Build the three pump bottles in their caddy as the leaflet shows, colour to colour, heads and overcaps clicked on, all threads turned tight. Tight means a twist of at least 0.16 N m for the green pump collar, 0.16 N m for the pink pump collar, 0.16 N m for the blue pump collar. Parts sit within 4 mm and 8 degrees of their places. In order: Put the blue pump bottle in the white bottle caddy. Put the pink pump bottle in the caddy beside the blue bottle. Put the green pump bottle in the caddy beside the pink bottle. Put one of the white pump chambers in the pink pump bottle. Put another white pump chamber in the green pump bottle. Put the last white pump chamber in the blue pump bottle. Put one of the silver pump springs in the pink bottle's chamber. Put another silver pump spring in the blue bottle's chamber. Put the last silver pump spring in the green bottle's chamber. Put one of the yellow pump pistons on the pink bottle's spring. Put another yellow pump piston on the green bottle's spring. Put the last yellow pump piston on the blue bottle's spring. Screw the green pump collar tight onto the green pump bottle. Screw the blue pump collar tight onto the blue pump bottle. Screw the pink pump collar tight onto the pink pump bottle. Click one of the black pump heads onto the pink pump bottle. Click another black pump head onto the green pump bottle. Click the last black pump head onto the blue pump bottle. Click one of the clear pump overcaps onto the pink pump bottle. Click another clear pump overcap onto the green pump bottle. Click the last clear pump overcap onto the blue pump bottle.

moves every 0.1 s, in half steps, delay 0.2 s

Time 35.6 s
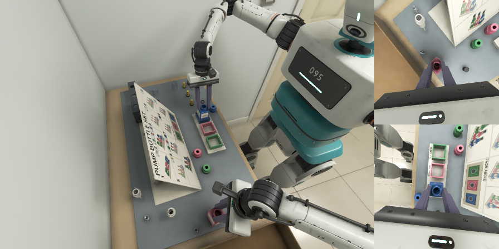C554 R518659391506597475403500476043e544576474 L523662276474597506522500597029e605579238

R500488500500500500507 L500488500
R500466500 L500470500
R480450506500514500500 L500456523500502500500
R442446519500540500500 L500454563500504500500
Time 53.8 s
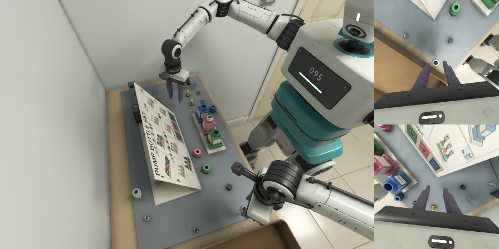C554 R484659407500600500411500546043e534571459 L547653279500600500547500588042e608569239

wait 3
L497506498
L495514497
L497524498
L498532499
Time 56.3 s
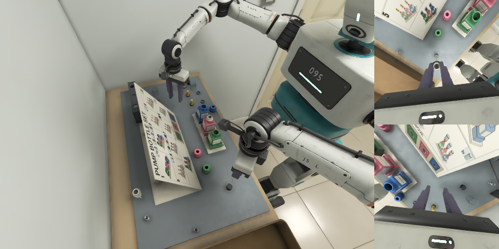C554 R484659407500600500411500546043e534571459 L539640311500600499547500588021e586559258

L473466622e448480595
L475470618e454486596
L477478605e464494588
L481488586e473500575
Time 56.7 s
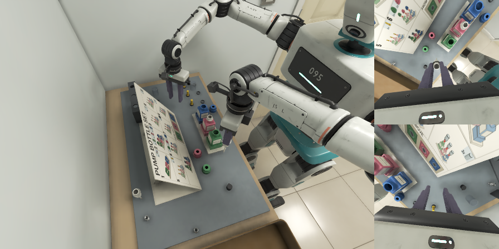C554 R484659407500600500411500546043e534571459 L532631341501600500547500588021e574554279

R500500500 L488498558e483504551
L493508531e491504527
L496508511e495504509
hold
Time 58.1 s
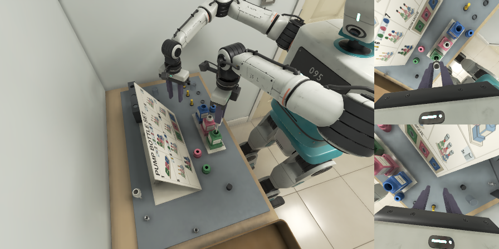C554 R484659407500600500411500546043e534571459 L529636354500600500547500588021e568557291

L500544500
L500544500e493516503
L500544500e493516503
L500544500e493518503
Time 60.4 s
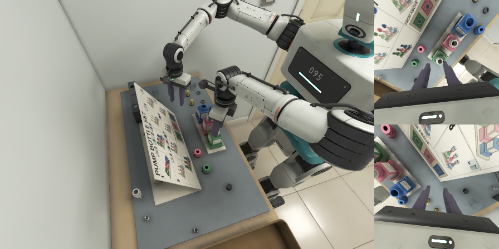C554 R487659397500600500411500546043e532570452 L528646345498600501547500588042e570561280

R510500471 L487488382501500505500
R505500484 L487490382501500505500
L486490380501500505500e556508431
L486492380502500504500e555508440
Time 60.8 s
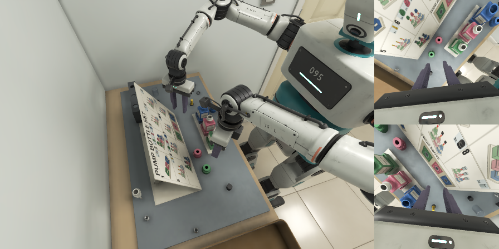C554 R489659389500600500412500547043e530569448 L525642319494600503547500588042e582562261

L485492381502500504500e554512446
L485492381501500505500e549516453
L485492381501498505500e549518457
L487492382501498505500e545518464
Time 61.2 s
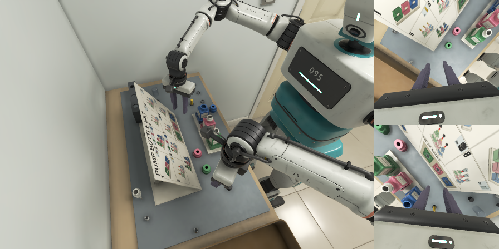C554 R489659388500600500411500546043e530569448 L522640293490599506547499588042e594564248

L485492381501500505500e538516472
L486492380501500505500e530516478
L486492380501500505500e525518482
L485494381501500505500e516516489
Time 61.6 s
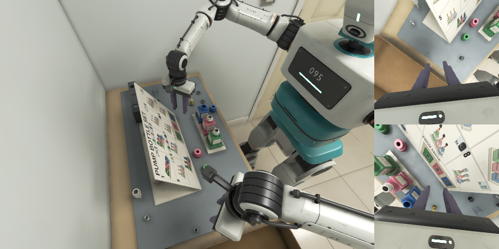C554 R489659388500600499411500546043e530569448 L519638263485599508547499588042e602568242

L485494381501500505500e503514495
L487496382501500505500e496516500
L484498383500500507500e482516506
L486502391501498505500e470516515
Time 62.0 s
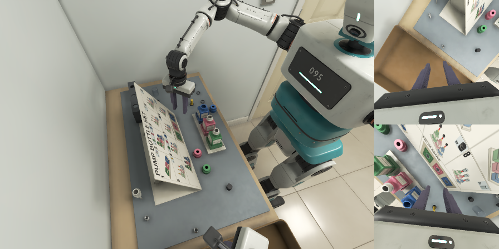C554 R489659388500600499411500546043e530569448 L517637240482598510547499588042e603572240

L488506407501498505500
L489510433500500504500
L491514460
L494512480
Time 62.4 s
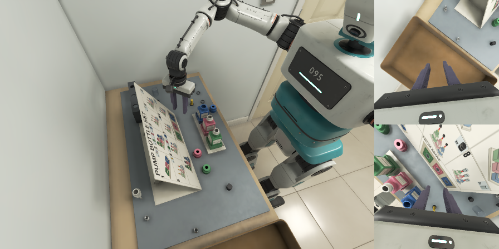C554 R489659388500600500411500546043e530569448 L514638216478597513547499588042e595576244

L497506493
hold
hold
B500500499
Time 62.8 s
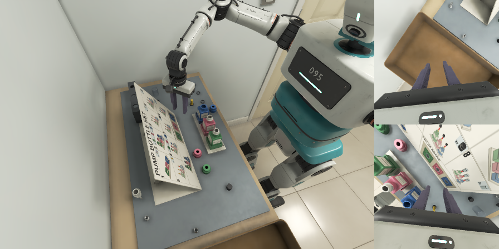C554 R489659388500600500411500546043e530569448 L514640214478597512547500588042e592578246

B500500492
B500500480
B500500465
L496500502 B500500452
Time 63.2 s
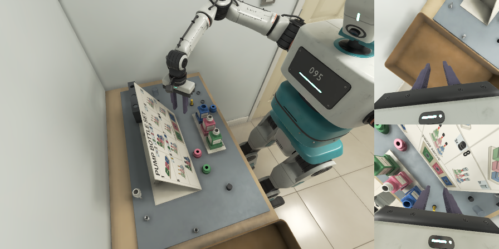C554 R490659391500600500412500548043e532569450 L511640216478597512548500588042e589578247

R500500504 L496500503 B500500442
L498500504 B500500434
B500500429
L499498502 B500500428
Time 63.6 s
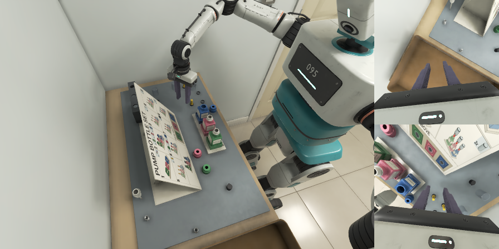C554 R496659416500600500422500563043e548569466 L485640241480597516563500578042e568578256

B500500430
B500500434
B500500441
L500500498 B500500451
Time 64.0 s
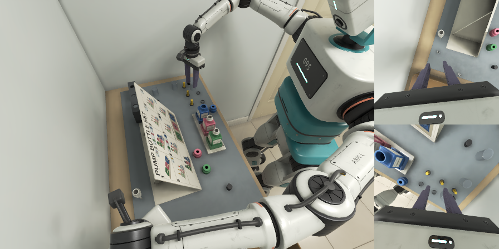C554 R507659441500600499436501577043e570569482 L463640271484597519577500564042e545578273

B500500464
R500500498 L500500496 B500500478
R498500498
R498500496 L500502496
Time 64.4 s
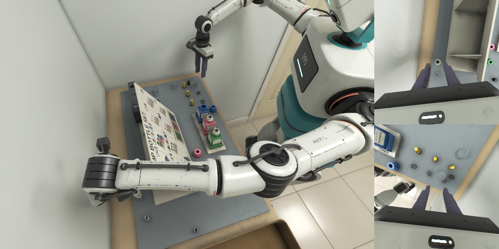C554 R518659458500600499447501585043e584569489 L451640295487597521585500553042e535578283

L500502496
hold
hold
hold
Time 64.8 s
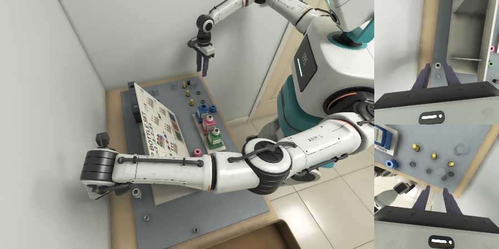C554 R518659458500600499447500585043e584569488 L451640295487597521585500553042e535578283

L500500500
hold
hold
L504504494
L508512490
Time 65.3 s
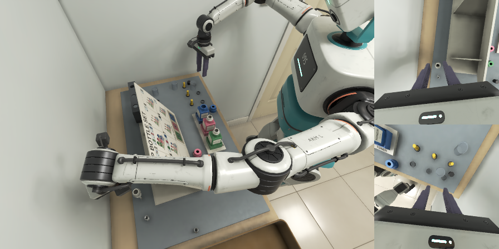C554 R519659458500600499447500585043e584569488 L451640295487597522585500553042e535578283

L508528490
L502544498
L500552500
L500554500
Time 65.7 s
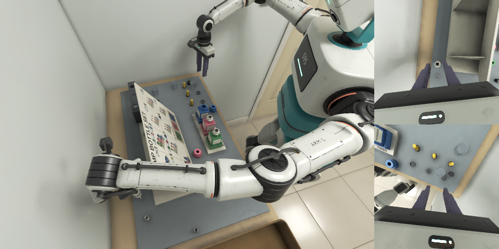C554 R519659458500600499447500585043e584569488 L452646294487597521585500553042e536580279

L500552500
L500550502
L500538502
L500522500502500500474
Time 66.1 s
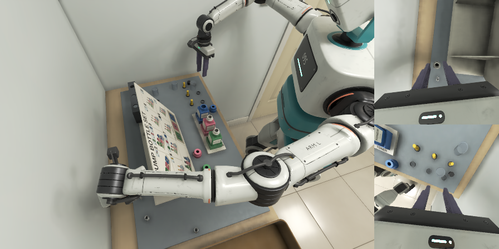C554 R519659458500600499447500585043e584569488 L452658294487597521585500553042e536586279

L500510498
hold
hold
hold
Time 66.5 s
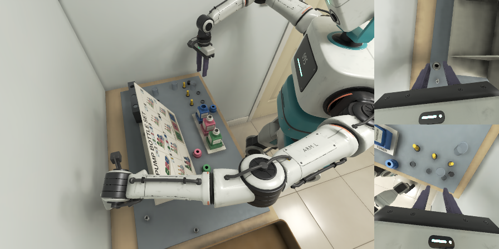C554 R519659458500600499447500585043e584569488 L452660294487597522585499553028e536588279

hold
L500496500
L500478500
L498452500500498500500
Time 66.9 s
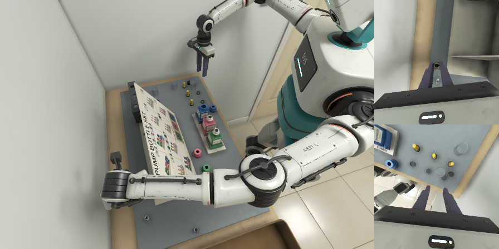C554 R519659458500600499447500585043e584569488 L452660294487597522585499553021e536588279

L498418502500492500500e506456496
L500390500498486500500e510440494
L502376500498482500500e506440500
L500374502500482500500e502444514
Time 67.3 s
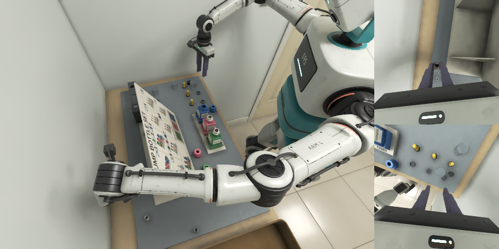C554 R519659458500600499447500585043e584569488 L452643294485597521582500558021e537579278

L500374508500482498500e502444528
L502376516500482498500e500444540
L506380528500482500500e498446546
L508386544500482500500e497448554
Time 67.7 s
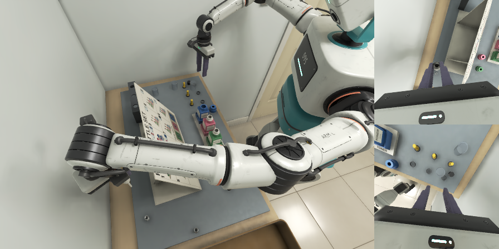C554 R518659458500600499447500585043e584569488 L452615295482597519573500569021e537566283

L511398564500482500500e499450552
L515414584500482500500
L519440602500482500500
L521462614500482500500
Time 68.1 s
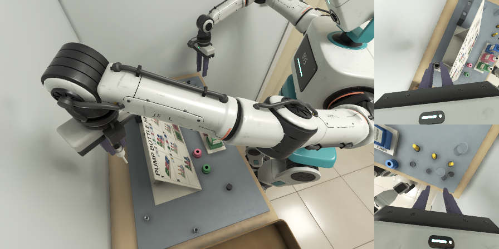C554 R519659458500600500447500585043e584570488 L455591312479597516561500579021e538555293

L525484618500482498500
L531496622502482498500e508482522
L541500620502482500500e510476518
L551500613502482500500e510478518
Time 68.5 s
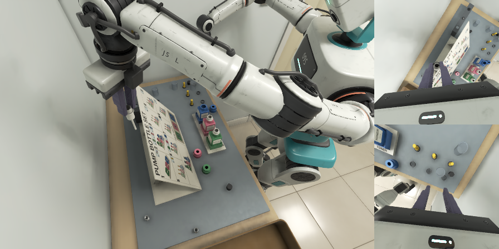C554 R519659458500600500447500585043e584569488 L460588335478597513551500586021e539550299

L561500607502482500500e510478518
L569500603502482500500e512476520
L581500595500482498500e514474520
L589500587500480498500e516474520
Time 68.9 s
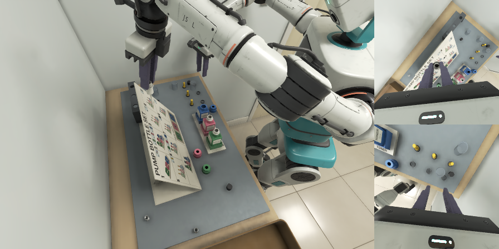C554 R519659458500600499447500585043e584570488 L473588359475596510539501592021e541545303

L597502579502480498500e518472520
L601508573502482498500e520474520
L599522569502482498500e518476522
L593542563500482498500
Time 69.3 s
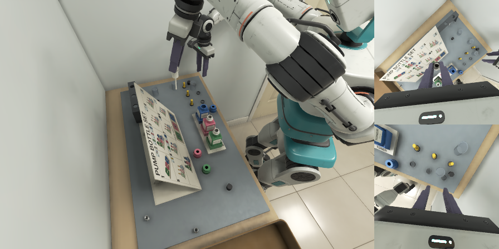C554 R519659458500600499447500585043e584570488 L493589377475597506525500597021e545539308

L581570553500482498500
L566592543502482500500
L548608530502480500500e492512528
L532614520500482498500e488516530
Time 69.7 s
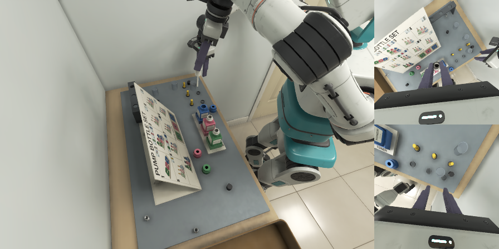C554 R519659458500600499447500585043e584569488 L511603389474596503511500599021e546537314

L520604512500484498500e484522526
L510586504502488500500e484522520
L504560500502492500500e490516512
L502536500500494500500
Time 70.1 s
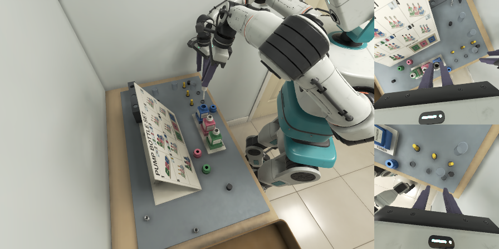C554 R519659458500600499447500585043e584569488 L516625392474597500499500600021e543541320

L500516500
hold
hold
hold
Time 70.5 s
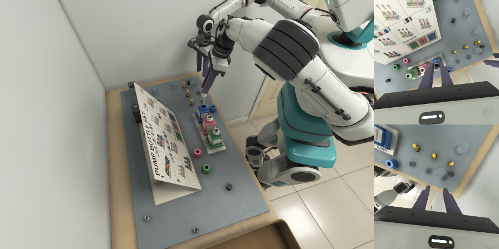C554 R519659458500600499447500585043e584569488 L516630392474597499496500600021e543543322

hold
hold
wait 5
L502512500
L504524498
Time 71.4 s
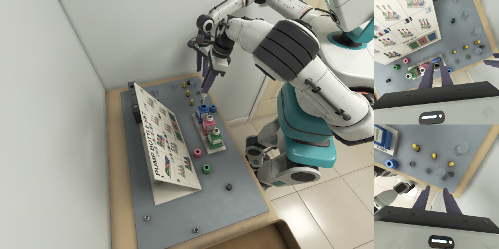C554 R519659458500600499447500585043e584569488 L516630392474597499496500600021e543543321

L504536498
L502542500
L500546500
L500546500
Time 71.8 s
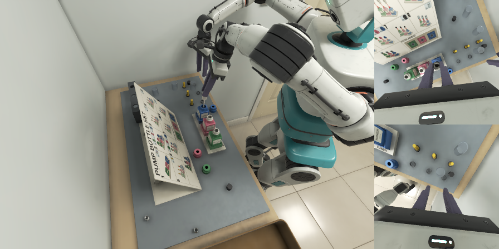C554 R519659458500600499447500585043e584569488 L517638392474597499496500600021e541545323

L500544500
L500544500e494514512
L500544500e494514512
L500542500e492516510
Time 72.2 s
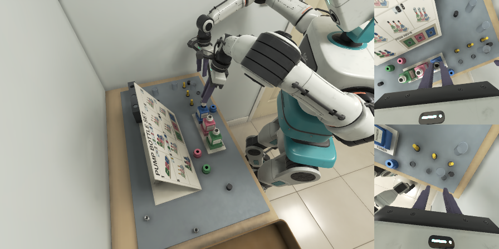C554 R519659458500600499447500585043e584569488 L517648392474597499496500600021e539549325

L502532500e494514508
L500518500e498508504
L500508500e498504500
hold
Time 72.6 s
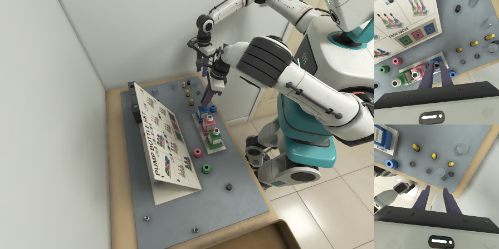C554 R519659458500600500447500585043e584570488 L517654392474597499497500600021e538552327

hold
hold
L500500500500500500515
hold
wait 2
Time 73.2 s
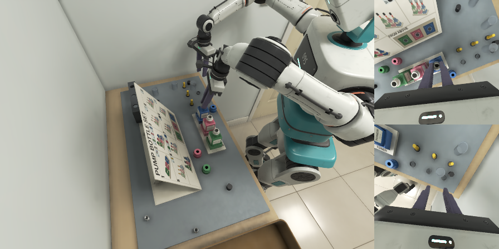C554 R519659458500600499447500585043e584569488 L517654392474597499496500600021e537552327

hold
hold
L500490500
L500470500
